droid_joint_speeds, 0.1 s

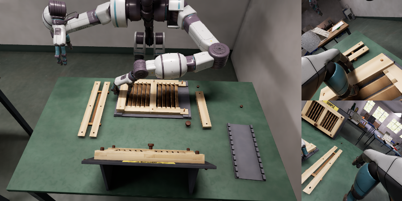R joints 32 70 37 134 77 -100 30, 501 -459 279, 0 0 -100, 100 0 0, 119, tips 21 -14 152, 30 130 154, 6 130 155. L joints 115 30 -94 113 89 -47 -10, 579 -137 50, 0 -4 -100, 0 100 -4, 44, tips 21 -27 153, 33 -91 155, 8 -91 155. Torso joints 375. Base. Camera 1493 81 1055, -64 -3 -76, -4 100 0

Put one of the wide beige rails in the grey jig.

[0.00, 0.00, 0.01, 0.00, 0.00, -0.01, 0.00, 0.00, 0.000, 0.000, 0.000, 0.000, 0.000, 0.000, 0.000, 0.000, 0.000, 0.01, -0.01, 0.04, -0.04, 0.13, -0.05, -0.04, 0.75, 0.000, 0.000, 0.000, 0.000, 0.000, 0.000, 0.000, 0.000, 0.000, 0.000, 0.000, 0.000, 0.00]
